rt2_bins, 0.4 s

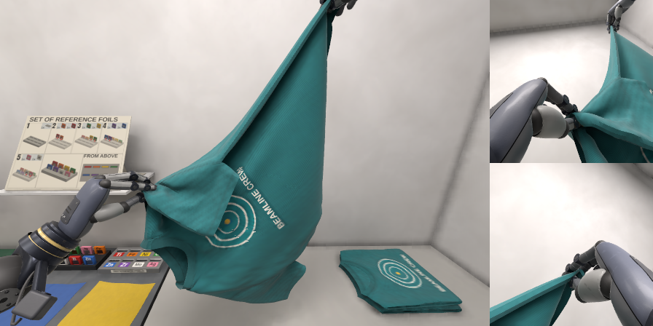R 568 -165 1727, 87 17 -46, 46 8 89, 0, tips 12 53 118, 23 55 125, 3 60 126, -12 51 122, -28 53 110. L 495 207 1375, 79 -60 -15, -11 10 -99, 0, tips 16 -40 125, 22 -52 126, 9 -52 126, -13 -47 122, -27 -49 109. Base. Head 0 16. Camera 144 1 1536, 96 0 -28, 0 -100 0

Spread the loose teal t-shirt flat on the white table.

0 127 97 104 125 143 128 255 128 128 128 128 128 128 128 128 128 128 128 128 128 128 128 142 145 167 145 153 116 255 128 128 128 128 128 128 128 128 128 128 128 128 128 128 128 128 128 128 128 128
